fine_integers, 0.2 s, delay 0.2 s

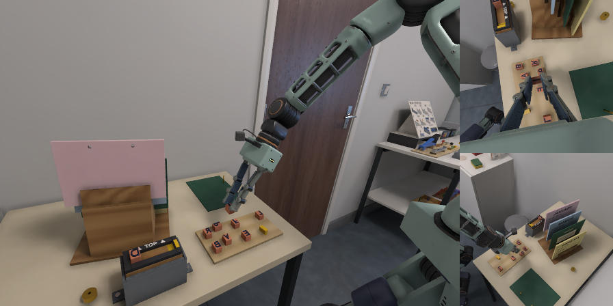R 525 -114 103, 39 31 -87, 65 -76 3, 23. Base. Camera 480 392 433, 12 -93 -35, -99 -15 7
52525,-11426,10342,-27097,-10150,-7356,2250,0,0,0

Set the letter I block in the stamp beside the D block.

57932,-3573,13197,-27355,-10306,-7693,0,-3,-11,0
